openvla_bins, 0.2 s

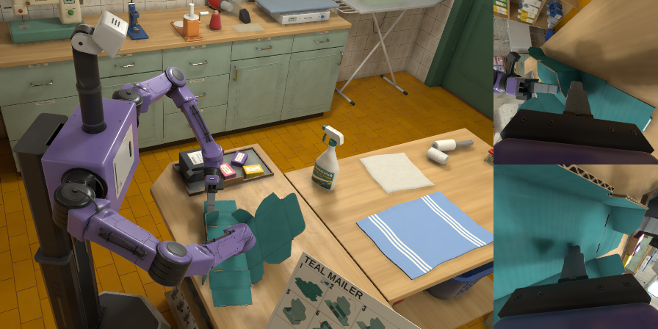R -51 272 1665, -16 21 97, -37 -92 14, 0. L -133 168 1741, -2 97 -24, -11 24 97, 0. Base. Camera 2111, 9 -78 -62

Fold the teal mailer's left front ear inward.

128 128 128 128 128 128 0 132 144 112 125 144 142 0 128 128 128
